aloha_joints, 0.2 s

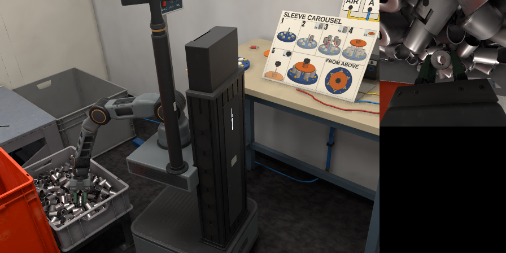R joints -18 89 64 49 38 22, 506 235 350, -15 44 -88, -74 -64 -20, 33. Torso joints 266. Base. Camera -794 1132 1543, 49 -72 -50, -85 -51 -9
[-0.309, 1.555, 1.117, 0.858, 0.669, 0.378, 0.35, 0.266, 0.000, 0.000, 0.000]

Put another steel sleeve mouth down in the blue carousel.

[-0.305, 1.490, 1.195, 0.868, 0.662, 0.360, 0.01, 0.266, 0.000, 0.000, 0.000]
